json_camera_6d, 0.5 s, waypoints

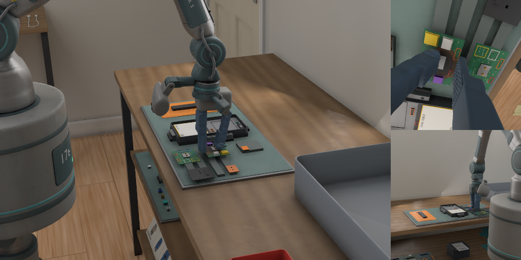R 24 41 1627, -2 93 37, -97 8 -24, 25. Base. Camera 706, -4 -92 -39
{"arm": {"position": [0.024, 0.041, 1.627], "rotation": [0.249, 0.366, -0.896, -0.968, 0.075, -0.238], "gripper": 0.025}, "base": [0.000, 0.000, 0.000]}

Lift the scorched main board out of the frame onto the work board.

{"arm": {"position": [0.024, 0.047, 1.630], "rotation": [0.249, 0.371, -0.894, -0.968, 0.093, -0.232], "gripper": 0.022}, "base": [0.000, 0.000, 0.000]}
